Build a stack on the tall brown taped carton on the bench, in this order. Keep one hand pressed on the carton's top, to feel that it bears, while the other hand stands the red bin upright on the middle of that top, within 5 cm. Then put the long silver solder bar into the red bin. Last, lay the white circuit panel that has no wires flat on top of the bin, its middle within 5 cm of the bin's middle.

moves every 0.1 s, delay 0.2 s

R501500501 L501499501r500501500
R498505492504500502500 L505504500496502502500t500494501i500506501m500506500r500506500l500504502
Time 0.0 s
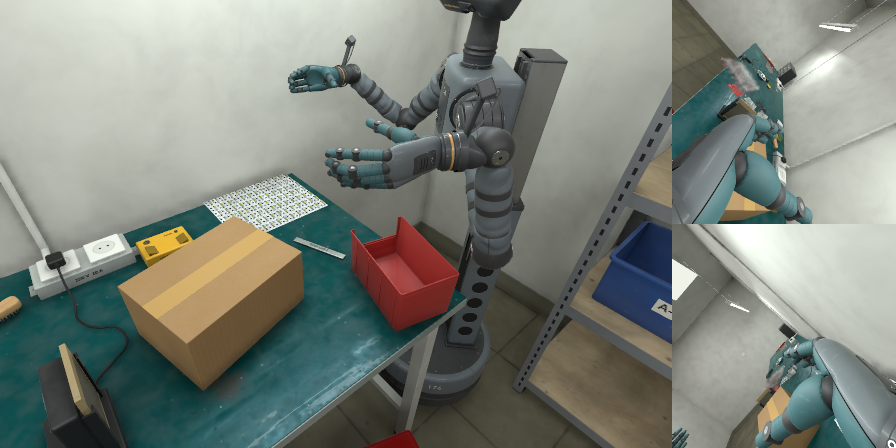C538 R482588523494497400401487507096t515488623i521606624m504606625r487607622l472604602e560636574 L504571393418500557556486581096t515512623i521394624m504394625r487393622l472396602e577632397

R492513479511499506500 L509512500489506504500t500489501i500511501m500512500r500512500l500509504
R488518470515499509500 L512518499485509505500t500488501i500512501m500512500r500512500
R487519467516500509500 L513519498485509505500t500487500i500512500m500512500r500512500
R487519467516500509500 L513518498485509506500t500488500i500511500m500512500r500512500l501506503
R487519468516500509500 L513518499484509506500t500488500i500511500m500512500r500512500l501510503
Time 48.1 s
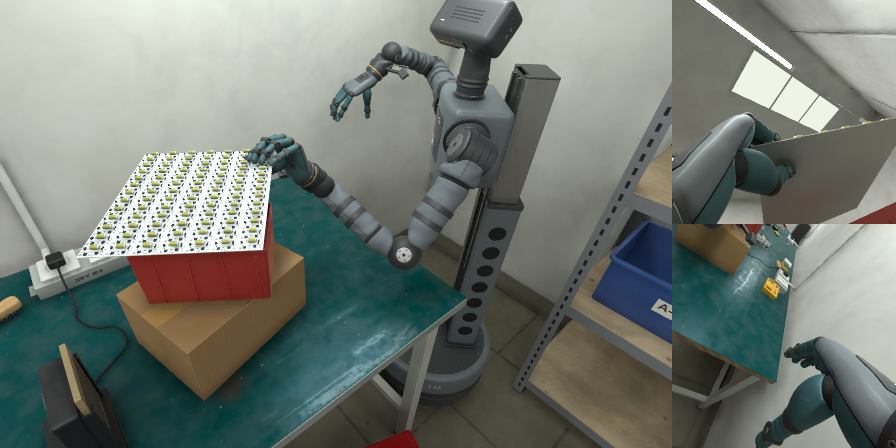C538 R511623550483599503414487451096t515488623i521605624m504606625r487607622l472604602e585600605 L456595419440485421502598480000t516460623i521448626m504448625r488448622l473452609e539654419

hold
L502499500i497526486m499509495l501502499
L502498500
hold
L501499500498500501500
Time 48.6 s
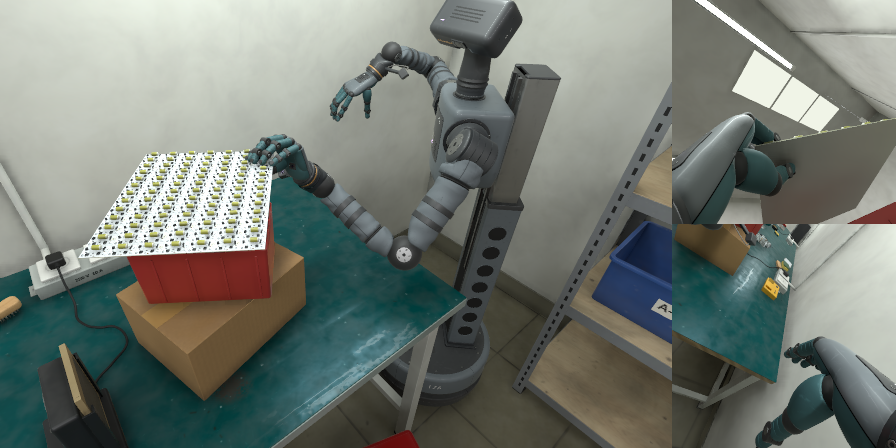C538 R511623550483599503414487451096t515488623i521605624m504606625r487607622l472604602e585600605 L456595419440485421502598480000t516460623i521448626m505448625r487449621l473453609e539655419

L501499500
hold
L502506500
L503518501500500500500
L503526502t498466481m500510494e507505499
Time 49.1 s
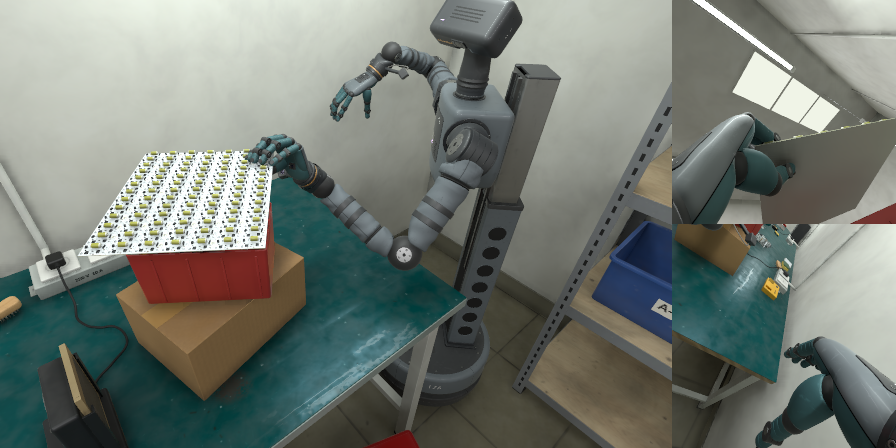C538 R511623550483599503414487451096t515488623i521605624m504606625r487607622l472604602e585600605 L456596419440484422502598479000t516460623i521448626m504448625r487449621l473453609e539655419

L502528502e507504499
L502523500e505503501
L502516500e503502502
L501512500e501502501
L501511500e500501501
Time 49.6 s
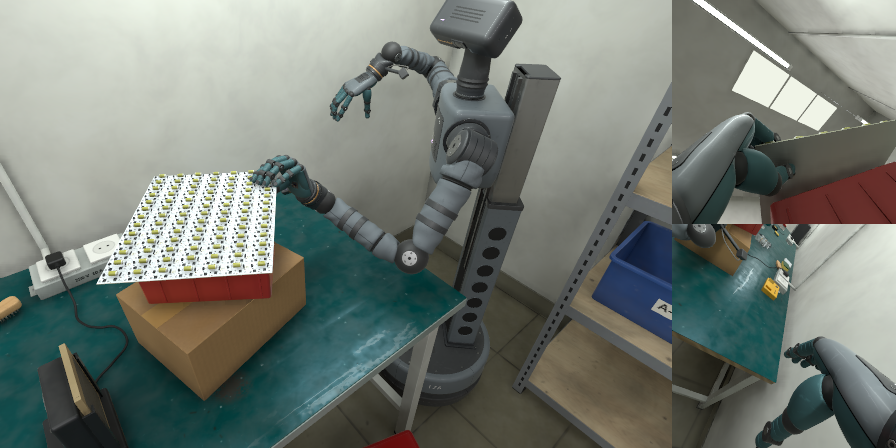C538 R511623550483599503414487451096t515488623i521605624m504606625r487607622l472604602e585600605 L457609420440485422502598480000t516460623i521448626m502449625r487449621l473453609e543657419

L501508500e500500501
Le499500501
Lm503511494r501503499
hold
Li497527486m501510495
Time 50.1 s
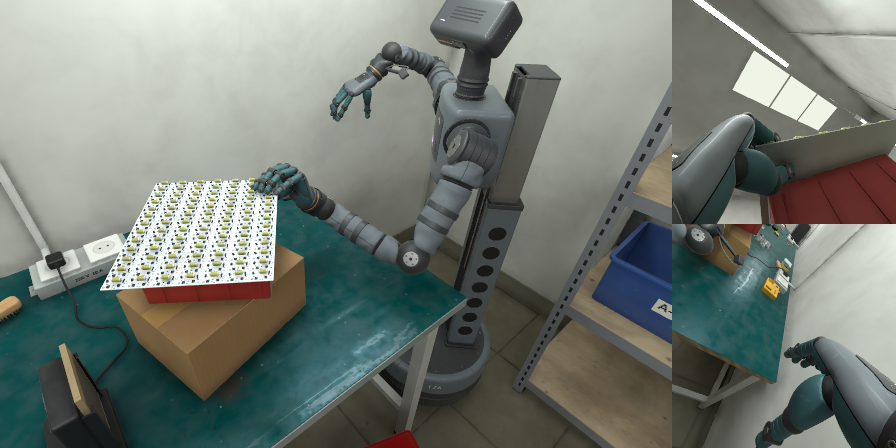C538 R511623550483599503414487451096t515488623i521605624m504606625r487607622l472604602e585601605 L457613420440485422502598480000t516460623i521448626m504448625r487449621l473453609e544658419

L501500499501500500500t498481492i498514494m497505497r500502499l500501500
Lt501500500i500501500m497501500r499500500l501500500
Lt500501500i501499500m499499500r500499500l500499500
Lt500501500i501498500m500498500r500498500l500498500
L501500500t500501499i501498499m500498499r500498500l500498500
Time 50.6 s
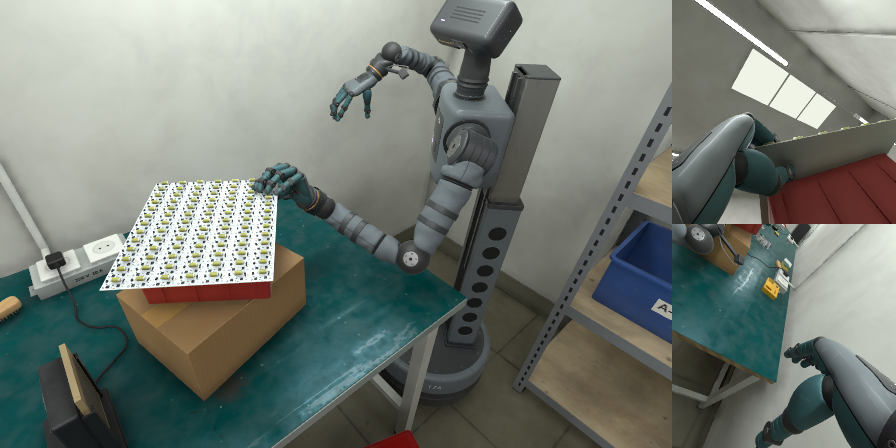C538 R511623550483599503414487451096t515488623i521605624m504606625r487607622l472604602e585601605 L457613420440486421502598481000t516462624i521446626m505447626r487448622l472452609e544658419

Lt500502499i500498499m500498499r500497500l500497500
Lt499509501i501488500m500491500r501492499l499487501
Lt499514501i500482499m500486500r501487500l499482501
Lt499518501i500482499m500482500r500483500l500480500
Lm499486500r500488500l500486500
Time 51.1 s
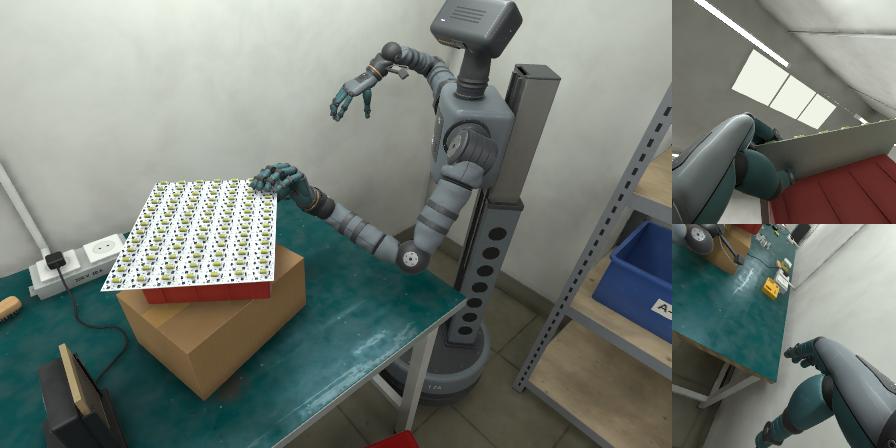C538 R511623550483599503414487451096t515488623i521605624m504606625r487607622l472604602e585601605 L457613420440486421502598480019t515470624i521435626m505438625r488439621l471439610e544658419

Li500495500r500490500l501489499
Lr500494500l501493500
Lm500499500
Ll500498500
L506500506
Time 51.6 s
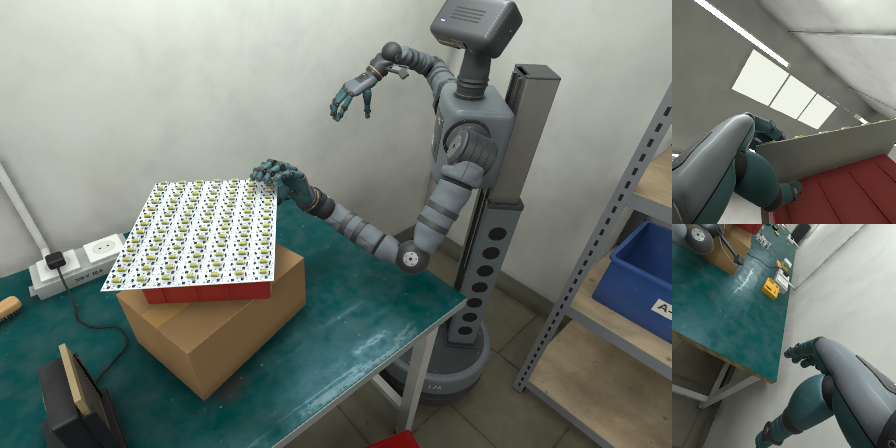C538 R511623550483599503414487451096t515488623i521605624m504606625r487607622l472604602e585601605 L457613420440486421502598480044t515483624i521424625m504424625r487423622l472422610e544658419

L513499517
L518499526
L520498528
L521498529
L521497529
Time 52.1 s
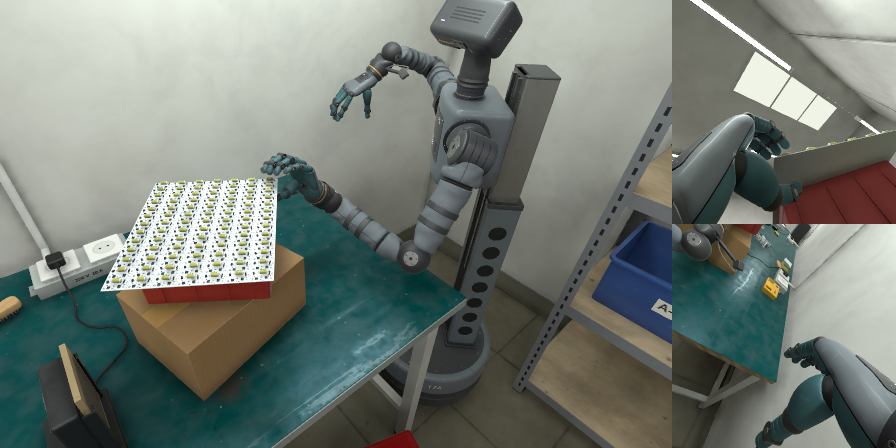C538 R511623550483599503414487451096t515488623i521605624m504606625r487607622l472604602e585601605 L464613430440486422502598481044t514483624i521424625m504424625r487423622l472421609e546661424

L522495531
L524493536
L520494529
L510497513
L503500501
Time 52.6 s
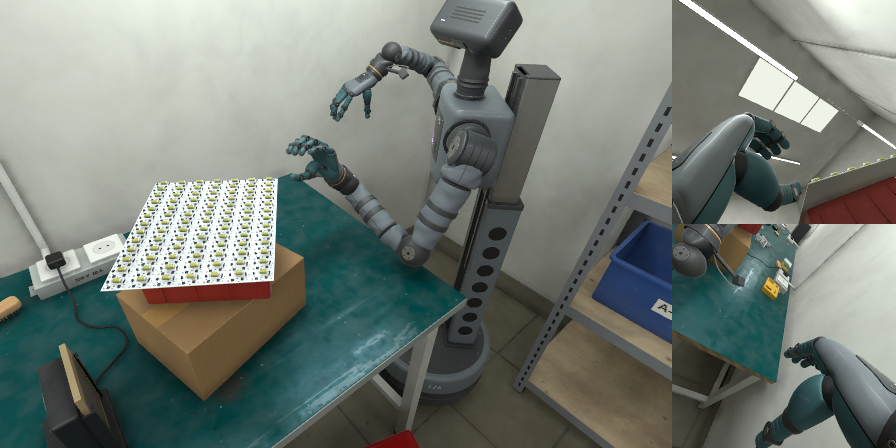C538 R511623551483599503414487451096t515488623i521605624m504606625r487607622l472604602e585601605 L475610448440486421502598481044t514483624i521424625m504424625r487423622l472421609e548665434

hold
hold
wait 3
L500500498
hold
hold
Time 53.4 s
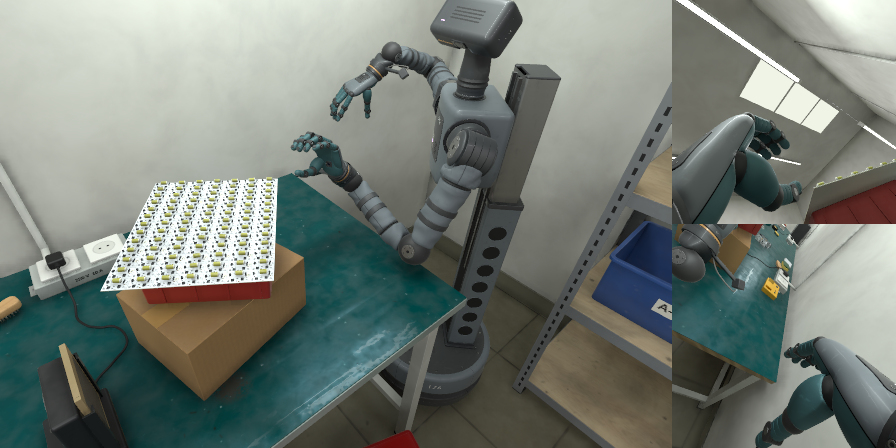C538 R511623551483599503414487451096t515488623i521605624m504606625r487607622l472604602e585601605 L476610449440486421502598480044t514483624i521424625m504424625r487423622l472421609e548665434

hold
hold
hold
hold
hold
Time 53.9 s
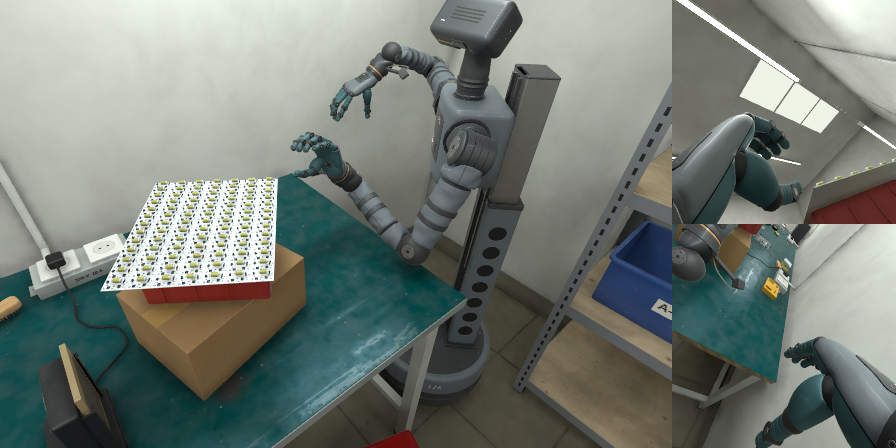C538 R511623551483599503414487451096t515488623i521605624m504606625r487607622l472604602e585601605 L475610448440486421502598480044t514483624i521424625m504424625r487423622l472421609e548665434

hold
hold
hold
hold
hold
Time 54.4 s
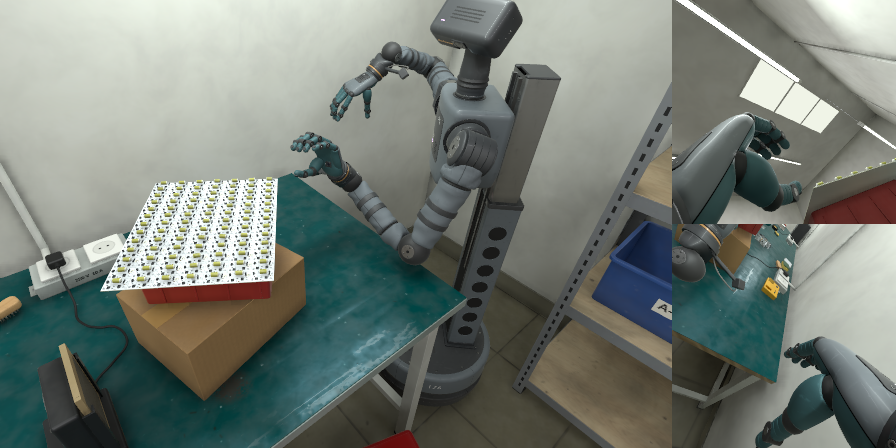C538 R511623551483599503414487451096t515488623i521605624m504606625r487607622l472604602e585601605 L475610448440486421502598480044t514483624i521424625m504424625r487423622l472421609e548665434

done
